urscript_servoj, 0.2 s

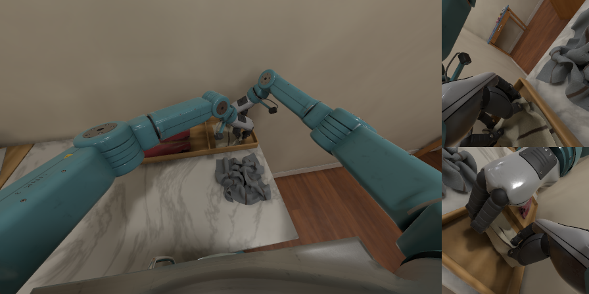R joints 74 19 -58 44 92 -69 -84, 636 -140 893, 23 1 -97, -4 100 0, 0, tips 17 45 122, 24 56 125, 4 52 123. L joints 79 -5 -84 55 81 -48 -37, 544 -143 892, 22 1 -97, -3 100 0, 0, tips 15 -43 123, 23 -55 125, 5 -53 125. Torso joints 309. Base. Camera 142 -10 1357, 60 -8 -79, -13 -99 0
servoj([1.2834, 0.3260, -1.0101, 0.7691, 1.5984, -1.2054, -1.4647]) # right
rq_move(255) # right
set_thumb([0.017, 0.045, 0.122]) # right
set_index([0.024, 0.056, 0.125]) # right
set_middle([0.004, 0.052, 0.123]) # right
servoj([1.3768, -0.0891, -1.4720, 0.9526, 1.4180, -0.8302, -0.6494]) # left
rq_move(255) # left
set_thumb([0.015, -0.043, 0.123]) # left
set_index([0.023, -0.055, 0.125]) # left
set_middle([0.005, -0.053, 0.125]) # left
set_torso([0.309])
set_base([0.000, 0.000, 0.0000])

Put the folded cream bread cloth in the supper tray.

servoj([1.2755, 0.3283, -1.0069, 0.7528, 1.6020, -1.2017, -1.4886]) # right
set_thumb([0.019, 0.073, 0.107]) # right
set_index([0.019, 0.034, 0.115]) # right
set_middle([0.005, 0.044, 0.119]) # right
servoj([1.3821, -0.1143, -1.5026, 0.9119, 1.4507, -0.8039, -0.6670]) # left
set_thumb([0.020, -0.072, 0.108]) # left
set_index([0.019, -0.034, 0.114]) # left
set_middle([0.005, -0.043, 0.119]) # left
